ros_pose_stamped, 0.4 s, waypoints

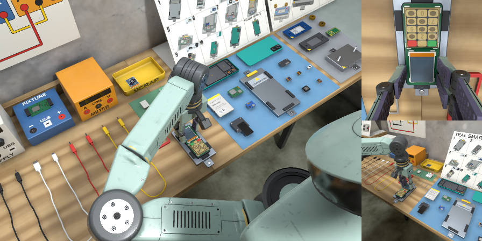R 590 1 840, 4 1 -100, 0 100 1, 42. Base. Camera 146 309 1648, 49 -31 -81, -56 -83 -2
pose: {position: {x: 0.5898, y: 0.0015, z: 0.8397}, orientation: {x: -0.001, y: 1.000, z: 0.003, w: 0.022}}
gripper: {position: 0.0421}
base: {forward: 0.0000, left: 0.0000, turn_left: 0.000}

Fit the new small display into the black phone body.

pose: {position: {x: 0.5795, y: 0.0019, z: 0.8550}, orientation: {x: 0.000, y: 1.000, z: 0.001, w: 0.022}}
gripper: {position: 0.0463}
base: {forward: -0.0001, left: 0.0003, turn_left: 0.000}
